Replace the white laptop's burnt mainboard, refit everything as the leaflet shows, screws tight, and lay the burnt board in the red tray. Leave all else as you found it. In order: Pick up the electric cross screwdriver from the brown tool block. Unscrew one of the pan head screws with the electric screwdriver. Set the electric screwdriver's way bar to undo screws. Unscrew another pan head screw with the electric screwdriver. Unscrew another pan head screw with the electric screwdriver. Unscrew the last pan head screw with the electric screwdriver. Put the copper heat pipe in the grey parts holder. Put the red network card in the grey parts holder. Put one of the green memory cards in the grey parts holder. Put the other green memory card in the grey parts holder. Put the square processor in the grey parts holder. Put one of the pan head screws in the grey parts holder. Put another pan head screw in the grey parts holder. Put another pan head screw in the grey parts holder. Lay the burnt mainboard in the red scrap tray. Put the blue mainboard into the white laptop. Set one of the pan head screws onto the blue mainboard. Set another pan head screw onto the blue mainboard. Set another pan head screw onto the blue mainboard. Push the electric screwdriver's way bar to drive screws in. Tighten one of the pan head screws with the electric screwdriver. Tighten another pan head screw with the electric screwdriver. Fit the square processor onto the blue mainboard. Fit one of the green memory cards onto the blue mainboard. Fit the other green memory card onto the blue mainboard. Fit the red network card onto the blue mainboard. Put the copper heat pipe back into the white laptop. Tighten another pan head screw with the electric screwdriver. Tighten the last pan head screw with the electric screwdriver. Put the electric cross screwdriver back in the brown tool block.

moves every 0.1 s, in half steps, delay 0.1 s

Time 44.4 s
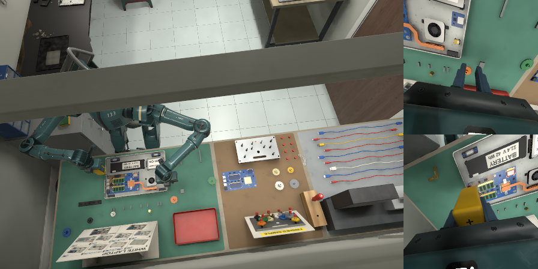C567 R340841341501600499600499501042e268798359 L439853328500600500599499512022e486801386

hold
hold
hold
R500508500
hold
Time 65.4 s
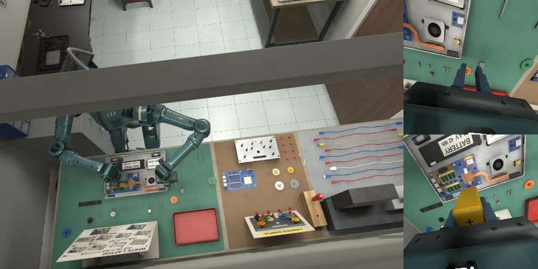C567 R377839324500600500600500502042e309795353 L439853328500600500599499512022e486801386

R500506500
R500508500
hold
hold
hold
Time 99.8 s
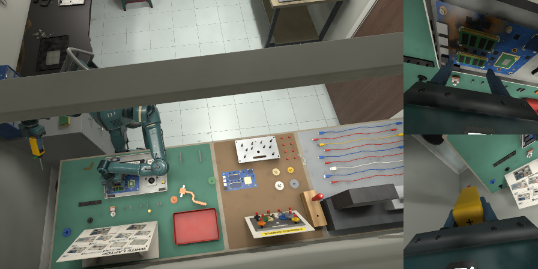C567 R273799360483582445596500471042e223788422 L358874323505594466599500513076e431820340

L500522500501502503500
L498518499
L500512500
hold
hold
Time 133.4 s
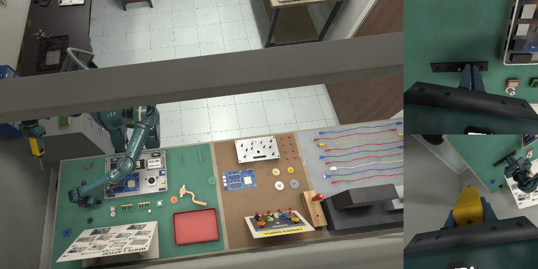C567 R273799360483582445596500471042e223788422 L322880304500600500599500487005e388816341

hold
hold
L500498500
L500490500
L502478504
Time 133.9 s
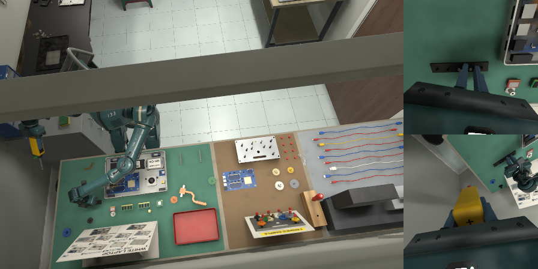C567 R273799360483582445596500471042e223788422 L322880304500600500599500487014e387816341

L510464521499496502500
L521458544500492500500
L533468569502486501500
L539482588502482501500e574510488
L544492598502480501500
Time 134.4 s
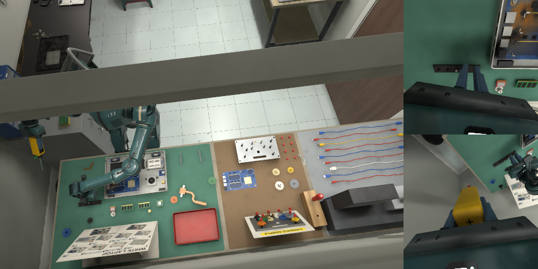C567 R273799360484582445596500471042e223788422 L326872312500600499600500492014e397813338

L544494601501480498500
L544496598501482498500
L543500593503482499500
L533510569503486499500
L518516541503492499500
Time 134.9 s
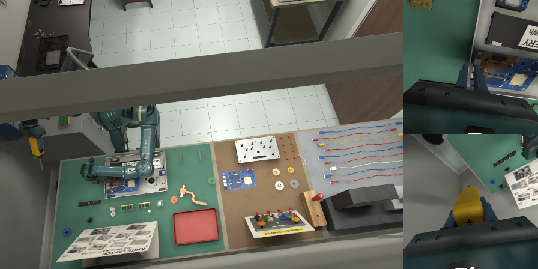C567 R273799360484582445596500471042e223788422 L337871337500600499600501509014e413816337

L506514519
hold
L502502501500500500500
hold
hold
hold
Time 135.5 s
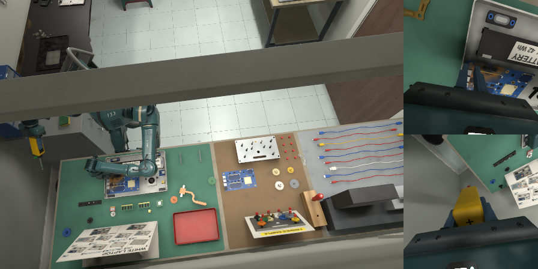C567 R273799360483582445596500471042e223788422 L340873342500600500599500512014e415818337

hold
L500506500
L500514500
L500522500
L500526500
L500522500
L502514501
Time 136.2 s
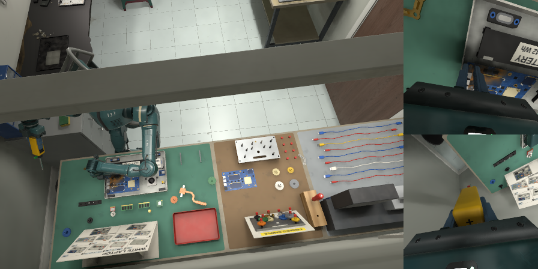C567 R273799360483582445596500471042e223788422 L340877342500600500599500512014e415820338

hold
hold
hold
L500500500500500500495
hold
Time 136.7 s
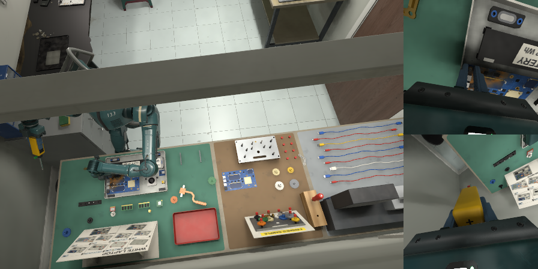C567 R273799360483582445596500471042e223788422 L340879342500600500599500512014e416821338

L500500500500500500497
L500500500500500500497
hold
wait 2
L500498500
L500496500
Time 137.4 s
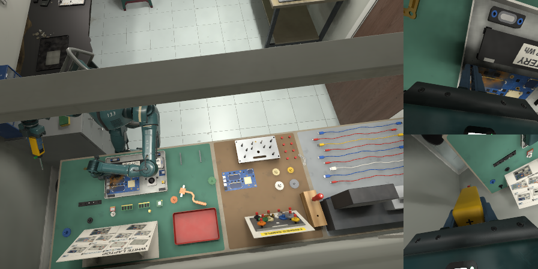C567 R273799360483582445596500471042e223788422 L340879342500600500599500512005e416821338

L500492500
L500492500
L500494500
hold
hold
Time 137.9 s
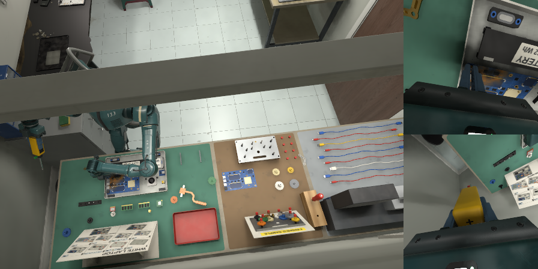C567 R273799360483582445596500471042e223788422 L340877342500600500599500512005e415820338

hold
L499486497
L497472491500502500500
L491468467500506500500
L485476441500510500500
L478486419500516500500
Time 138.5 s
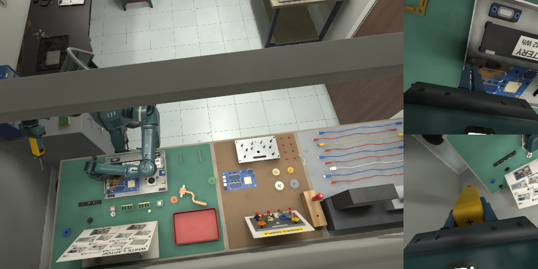C567 R273798360483582445596500471042e223788422 L339872338500600500600500510005e415818337

L475494410498518499500
L473498406498518499500
L473500406499518502500
L473502409499518502500
L476506418497516501500
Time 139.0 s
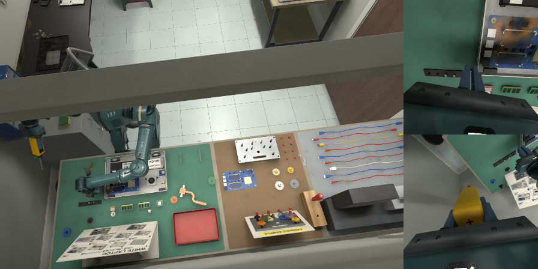C567 R273798360483582445596500471042e223788422 L332871314500600501600500494005e405814337

L484514443497512501500
L491518467
L497514486498504499500
hold
L500502500500500500500
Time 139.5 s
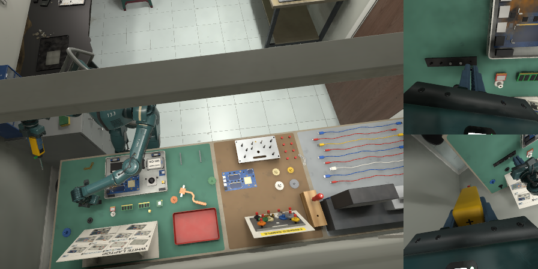C567 R273798360483582445596500471042e223788422 L329874304500600500599500486005e396813338

hold
hold
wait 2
L501506503
L501512506
L500516507
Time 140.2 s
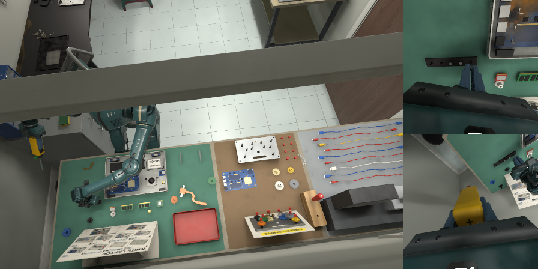C567 R273799360483582445596500471042e223788422 L329875304500600500599500487005e396814338

L500514507
L499512504
L502512501
L500510500
L500510500
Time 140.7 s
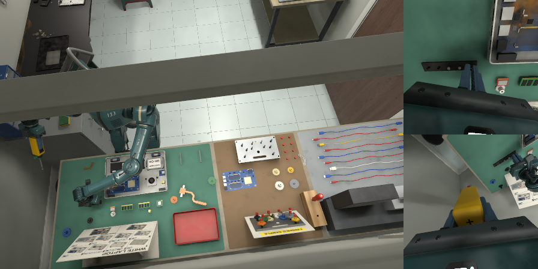C567 R273799360483582445596500471042e223788422 L329878305500600500599500487005e396816338

hold
hold
hold
L500500500
L500502500500500500515
L500502500500500500509
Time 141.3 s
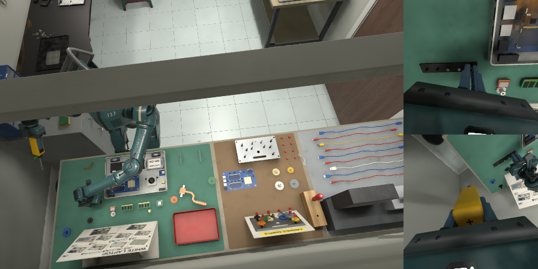C567 R273799360483582445596500471042e223788422 L329880305500600500599500487005e396816339

L500502500
hold
L500498500
L500488500
L502476504500500500540
L516464519500496500540
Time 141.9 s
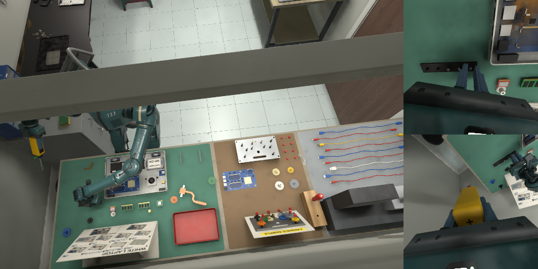C567 R273799360483582445596500471042e223788422 L329879305500600500599500486014e396816339

L534458538500490500540
L555466557500484500540
L569482572500482500540e591508495
L574492580502480501537
L577494582503478499500
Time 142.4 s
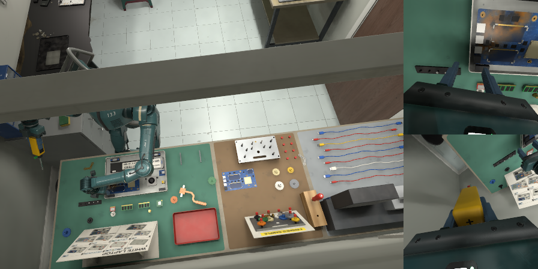C567 R273799360484582445596500471042e223788422 L341871318500600499600500498058e412814336

L572498579501480498500
L563508570501482498500
L543522547503488499500
L523530523503494499500
L508524510
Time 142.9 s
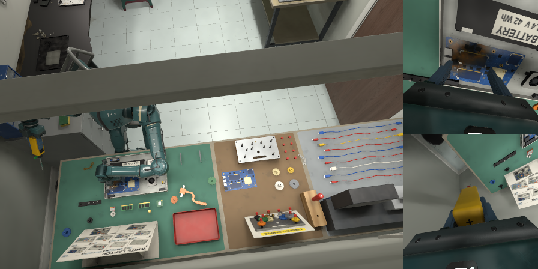C567 R273798360483582445596500471042e223788422 L356873334500600500599500512082e431817339

hold
hold
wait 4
L501504498
L501510498
L501518498
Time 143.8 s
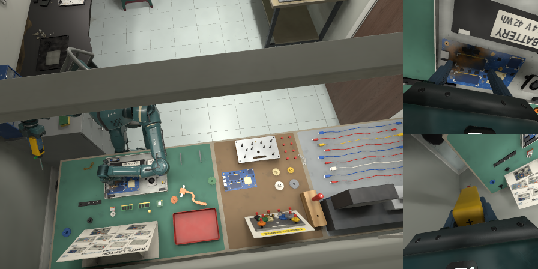C567 R273798360483582445596500471042e223788422 L356875335500600500599500513082e432818340

L500520500
L500516500497500501500
L500510500
L500506500500500500500
L500502500
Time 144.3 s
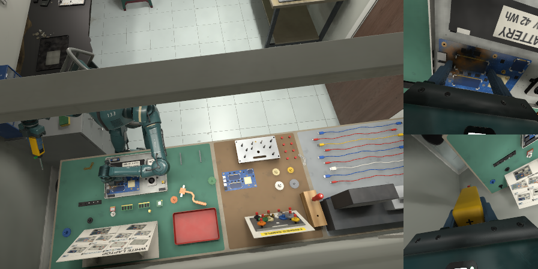C567 R273799360483582445596500471042e223788422 L356879334500600499599500513082e432820340

L500502500500500500460
L500502500500500500460
L500502500500500500460
L502502501500500500460
L500502500500500500490
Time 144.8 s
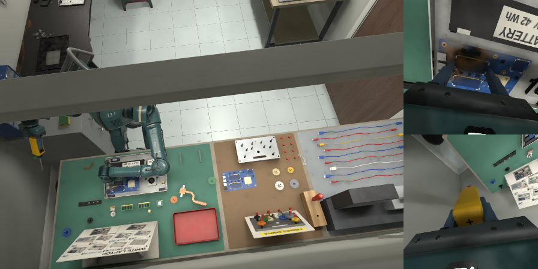C567 R273799360483582445596500471042e223788422 L356879334500600500599500513073e431820340

L500502500500500500490
L500500500500500500490
L500498500
L500494500
L500488500
L503470499
L505446496
L517428485
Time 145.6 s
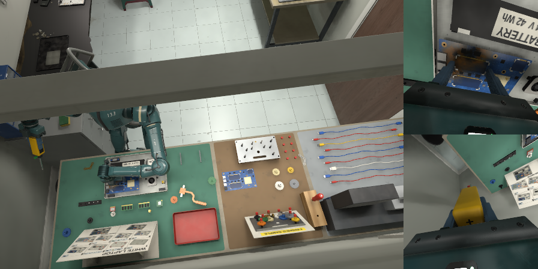C567 R273799360483582445596500471042e223788422 L357875334500600500599500512072e432819340

L538422470
L561438454500498500500
L580464441
L590486433500496500500
L590496429
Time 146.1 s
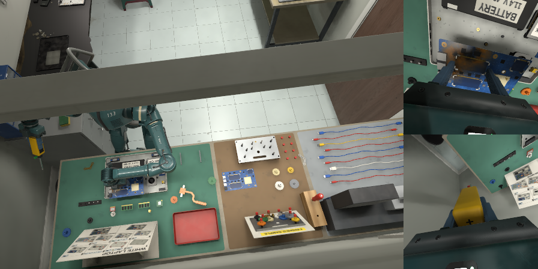C567 R273799360483582445596500471042e223788422 L370861324500600500599500513072e442810341

L593498428
L593496428499496497500
L594496427
L593496428500496500500
L583498436
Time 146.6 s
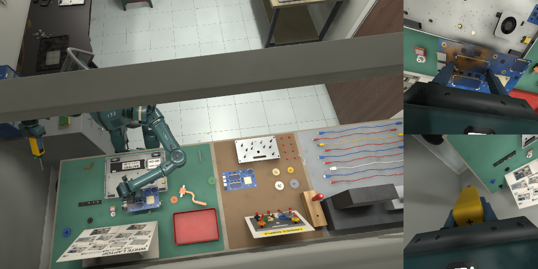C567 R273799360483582445596500471042e223788422 L394860305500600500599500516072e455808348

L565498452498498499500
L539498471
L519498486
hold
hold
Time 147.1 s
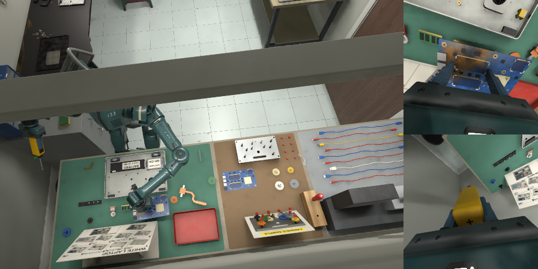C567 R273799360483582445596500471042e223788422 L406860296500600500598500517072e458807350

hold
B500501500
B498505499
B496511498
B494517496
B492522495
B491527494
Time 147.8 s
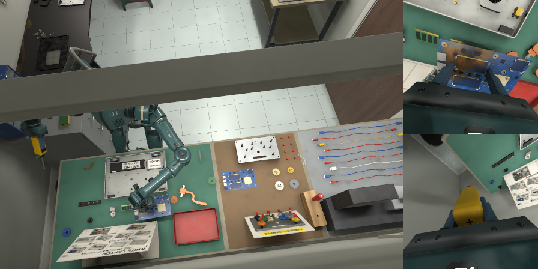C567 R276799361483582445596500471042e227788423 L409860296500600500599500517072e462807350

B490531494
B489534493
B487536492
B487537492
B487538492
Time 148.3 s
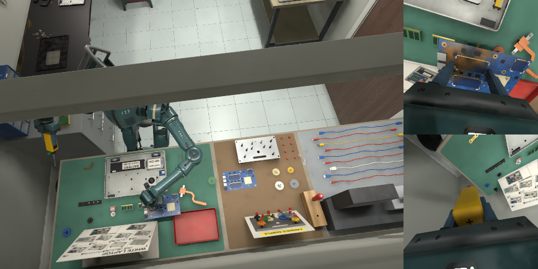C567 R291799366482582446595500468042e244788429 L423860298500600500599500515072e477807351

B487537492
B488536493
B489534493
B490530494
B491526494
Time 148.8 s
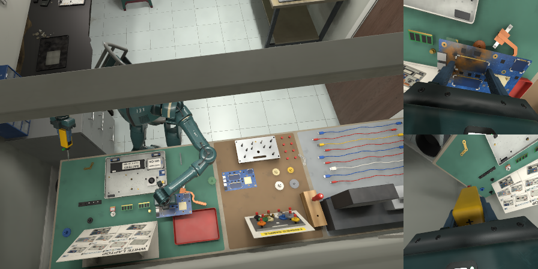C567 R309798371480582446594500466042e263788436 L439860300500600500599500512072e494807351

B492521495
B494516496
B496510498
B499505499
hold
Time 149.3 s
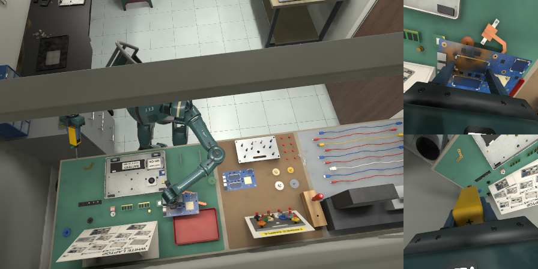C567 R319798374479582447593500464042e274788439 L447860300500600500599500510072e504807351

hold
hold
hold
hold
L512502486
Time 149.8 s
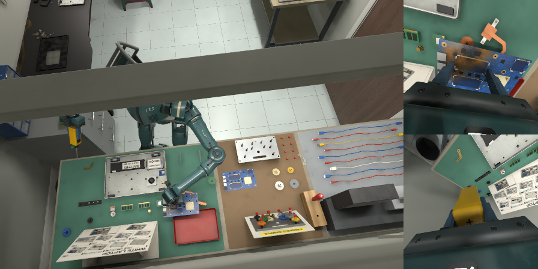C567 R319798374479582447593500464042e274788439 L447860300500600500599500510072e504807351

L524506468
L541512448500498500500
L552514431
L560516420500498500500
L560518420
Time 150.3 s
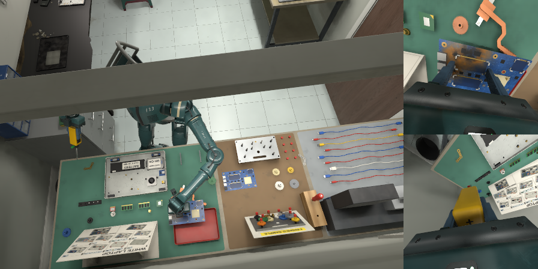C567 R319798374479582447593500464042e274788439 L457863288500600500599500511072e502808349

L556524427498498499500
L548532438
L529536462
L512534482
L503522495
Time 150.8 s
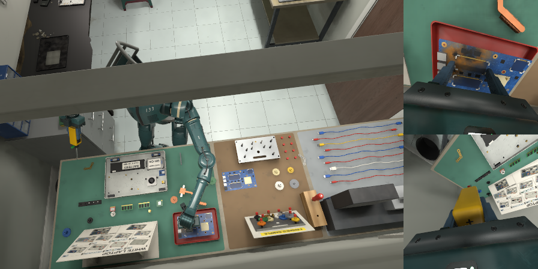C567 R319799374479582447593500464042e274788439 L468870273500600500599500512072e491810345

hold
hold
hold
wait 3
L499506502500498500500
L495516504
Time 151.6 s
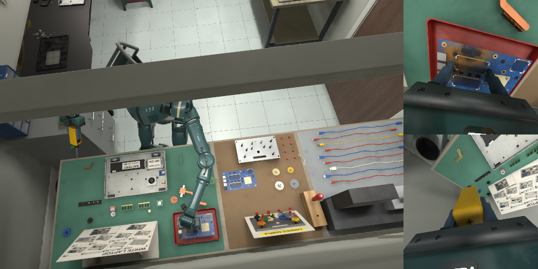C567 R319799374479582447593500464042e274788439 L468872273500600500599500512072e491811345

L495530504
L498536503
L501532503
L501522503
L500508500
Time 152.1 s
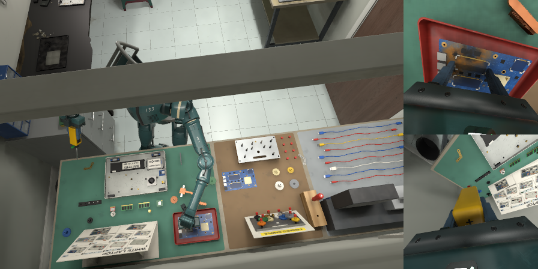C567 R319799374479582447593500464042e274788439 L467880274500600500599500513072e490814345

L500502500
hold
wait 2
L500502500
L500506500
L500508500
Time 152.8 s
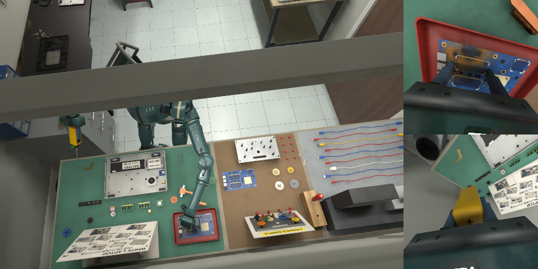C567 R319799374479582447593500464042e274788439 L467881274500600500599500513072e490815345

L500508500
L500508500
L500498500
hold
hold
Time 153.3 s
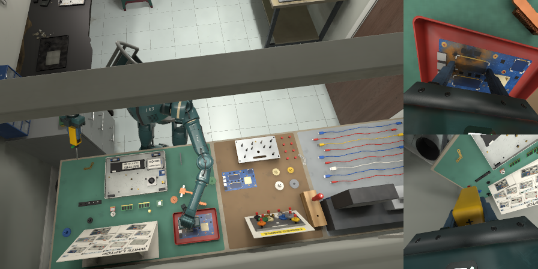C567 R319799374479582447593500464042e274788439 L467882273499600500599501513072e489815345

hold
hold
L500500500
L500500500500500500514
L500500500500500500512
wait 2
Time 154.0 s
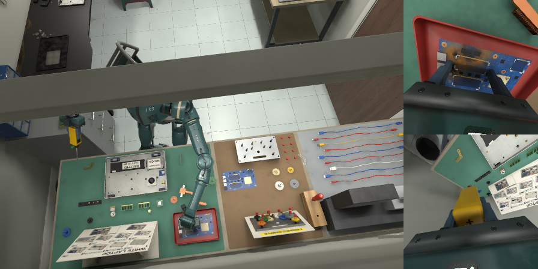C567 R319798374479582447593500464042e274788439 L467882273500600500599500513085e489815345

hold
L500494500
L500484500
L502458501
L502430504
L518430520
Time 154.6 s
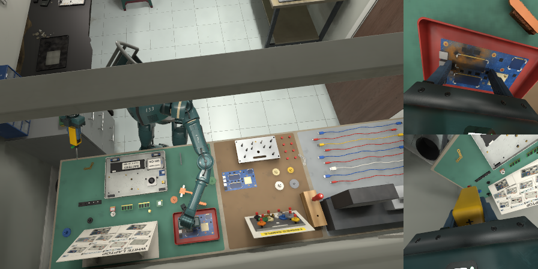C567 R319799374479582447593500464042e274788439 L467878274500600500599500513084e490814345

L539450539
L561476559
L570490570
L575500578
L575500578
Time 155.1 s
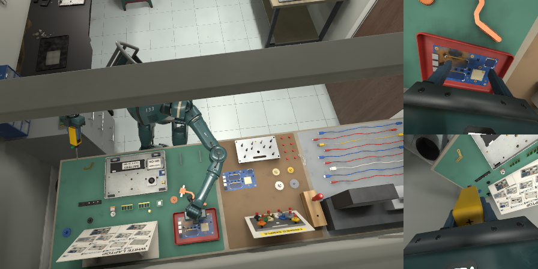C567 R319799374480582447593500464042e274788439 L478867284500600499599500513084e508809354

L575500578
L576500579
L576500579
L578502578
L578500578
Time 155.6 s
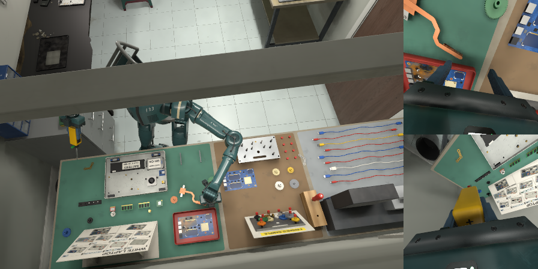C567 R319799374479582447593500464042e274788439 L498867305500600499599500513084e528806374

L576500579
L576500579
L576500577
L578500578501498498500
L575500578
